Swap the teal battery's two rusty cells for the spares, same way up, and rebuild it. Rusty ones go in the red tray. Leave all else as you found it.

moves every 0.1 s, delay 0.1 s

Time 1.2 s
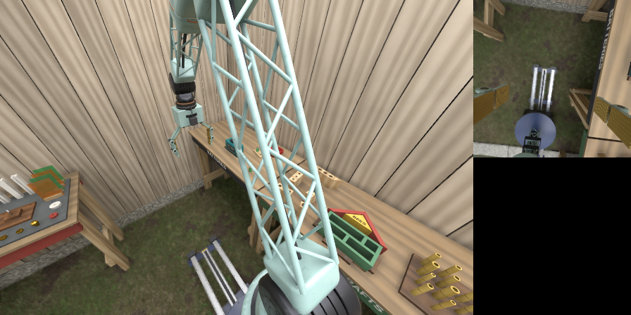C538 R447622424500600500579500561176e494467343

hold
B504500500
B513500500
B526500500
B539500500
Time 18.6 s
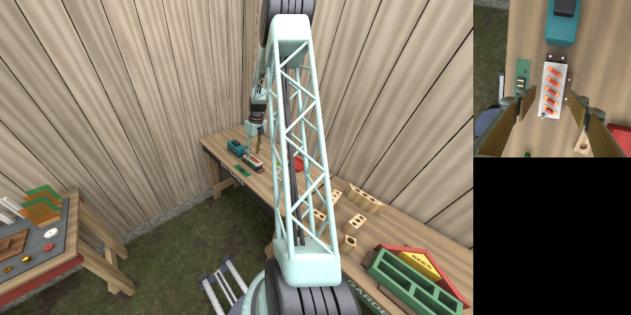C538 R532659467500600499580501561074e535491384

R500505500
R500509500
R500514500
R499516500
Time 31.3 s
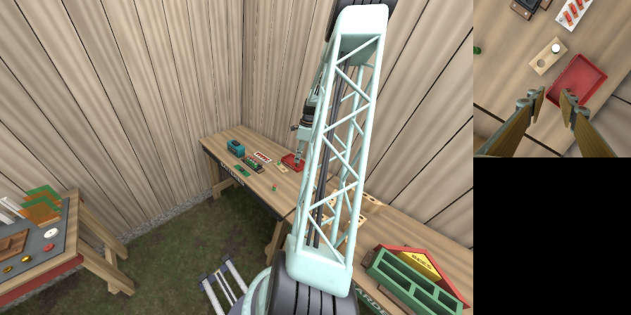C538 R602657451500600501544499590036e575486373

R463504460
R463504460
R463504460
R463505461
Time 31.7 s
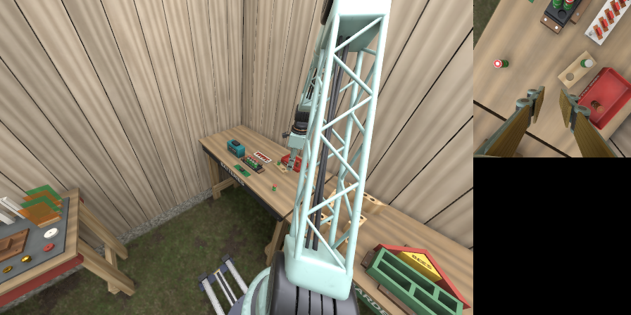C538 R586659434501600502544498590036e566478366

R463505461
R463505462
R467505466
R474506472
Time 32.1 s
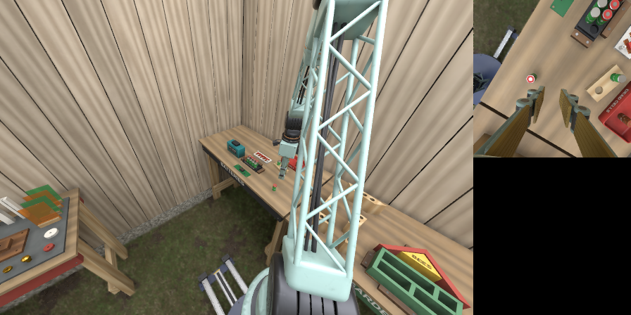C538 R570661417501600502544498590036e558472361

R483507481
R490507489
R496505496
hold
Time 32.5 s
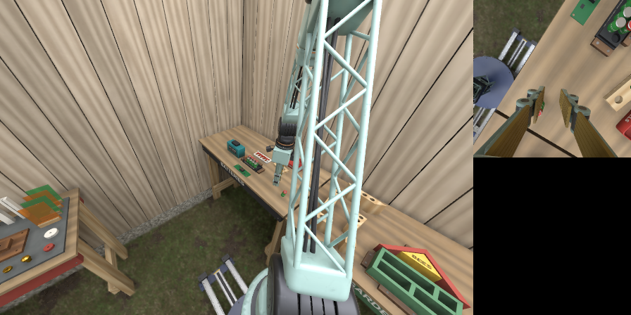C538 R562663408501600501544499590036e553471360

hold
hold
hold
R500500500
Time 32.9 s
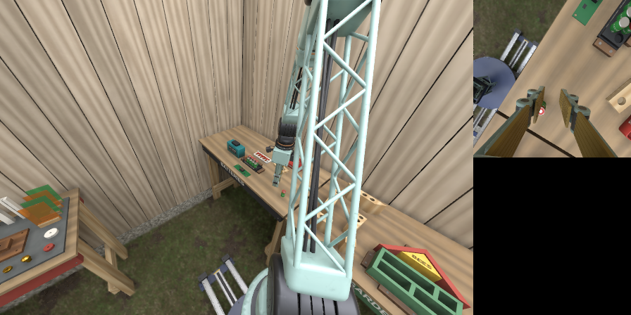C538 R562664408500600500544500590036e554472360

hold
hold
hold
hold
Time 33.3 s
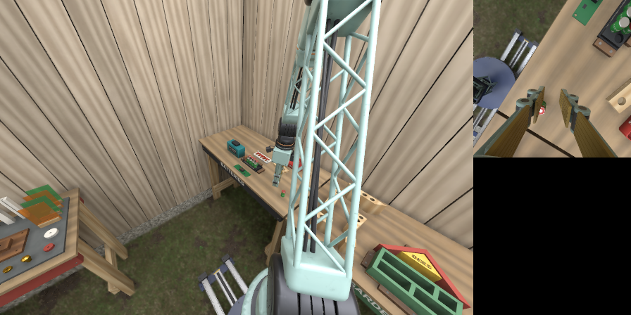C538 R562664408500600500544500590036e554472360

hold
hold
R502497498
R505494494
R512495487
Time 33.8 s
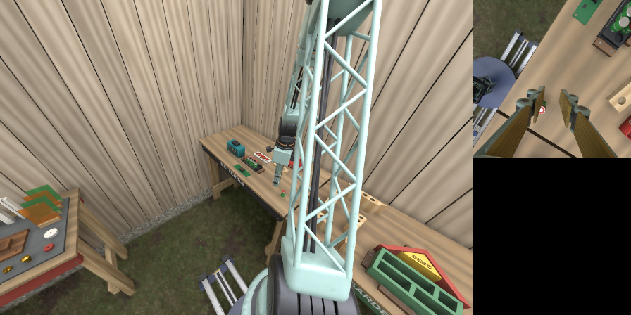C538 R562663407500600500544500590036e554471360

R519499480
R521502479
R518503480
R513503487
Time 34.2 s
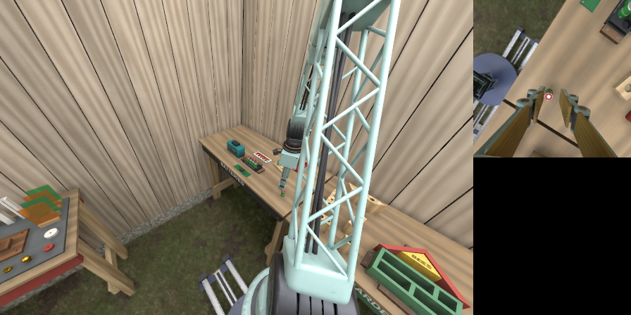C538 R570663399499600501544500590036e559469356

R508503492499500499500
R503502497
hold
R500500500
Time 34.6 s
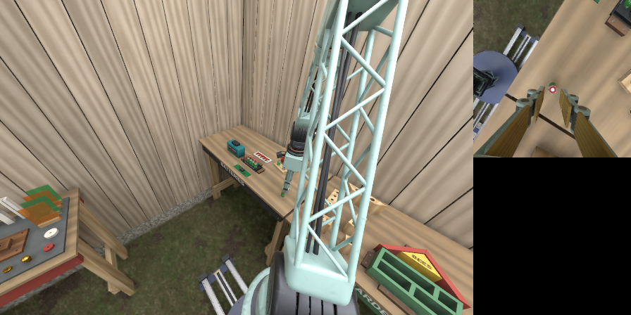C538 R573664396500600500544500590036e562469355

hold
R500501500
R500505500
R500510500
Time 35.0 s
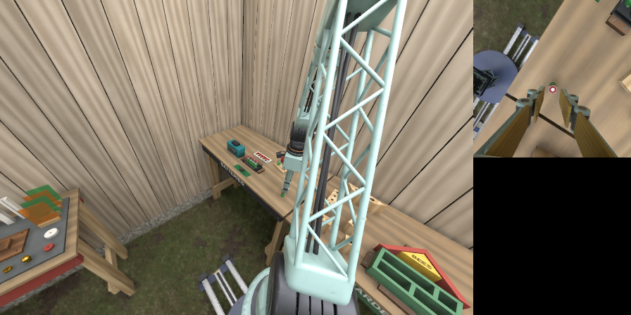C538 R573664396500600500544500590036e562469355

R500515500
R500518500
R500517500
R500512501
